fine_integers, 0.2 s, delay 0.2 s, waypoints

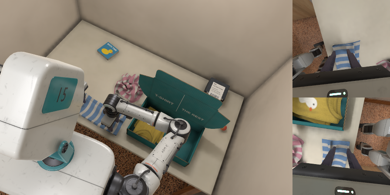R 369 -40 44, 0 0 -100, -98 18 0, 46. L 409 169 44, 0 0 -100, 98 -18 0, 47. Base. Camera -27 -229 1179, 47 6 -88, 32 -94 11
36886,-3990,4390,20157,-24093,16,4648,40880,16925,4405,-24083,-20124,18,4655,0,0,0

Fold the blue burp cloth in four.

36602,-3955,3903,20166,-24090,-29,4184,40740,17019,3732,-24080,-20124,14,4190,-2,9,2
